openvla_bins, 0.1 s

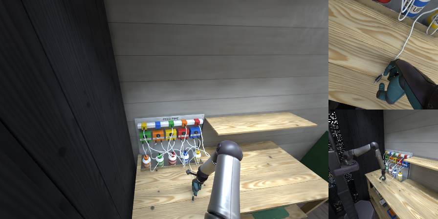R 225 641 831, -19 97 -18, 4 19 98, 13, tips 17 27 107, 17 67 108, 6 44 74, -10 40 66, -21 39 60. Base. Camera 1009, 0 -88 -47

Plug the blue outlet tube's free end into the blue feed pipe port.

128 128 129 129 113 129 34 128 128 128 128 128 128 128 128 128 128 128 128 128 128 128 128 128 128
